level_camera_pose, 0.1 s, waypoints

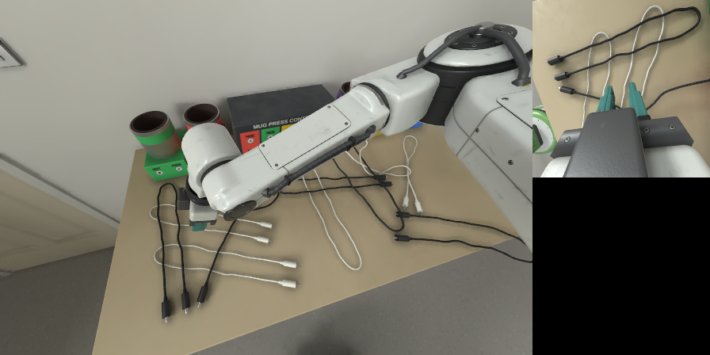R -162 406 166, -37 93 -8, -22 -1 97, 27. Base. Head -14 54. Camera 494, 0 81 58, 100 0 0
R459601291463593492478499597027 B500500500 E500500

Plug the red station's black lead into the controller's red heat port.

R461602282471593477438500578028 E499500
